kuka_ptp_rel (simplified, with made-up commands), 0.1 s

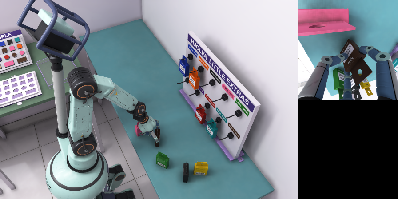R joints 0 -5 142 -33 16 59, 330 -41 889, 31 -16 -94, 82 -45 34, 47, tips 0 -10 147, 38 18 148, -38 18 148. Torso joints 185. Base. Camera -35 -839 2231, 26 59 -76, 91 -42 -2

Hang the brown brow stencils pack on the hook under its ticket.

PTP_REL {A1 0.11, A2 -0.21, A3 -0.27, A4 0.96, A5 0.36, A6 -1.09}
GRIP(31.9)
